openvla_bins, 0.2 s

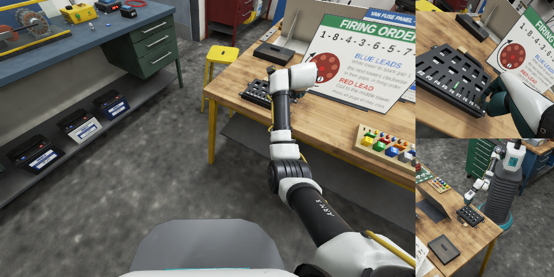R 343 -166 707, 3 54 84, 57 -70 43, 0, tips 15 38 124, 16 56 126, 7 44 75, -10 40 66, -21 39 60. Base. Camera 531, 0 -59 -81

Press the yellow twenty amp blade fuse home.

128 123 124 128 128 128 38 128 117 129 128 140 128 128 128 128 128 128 128 128 128 128 128 128 128
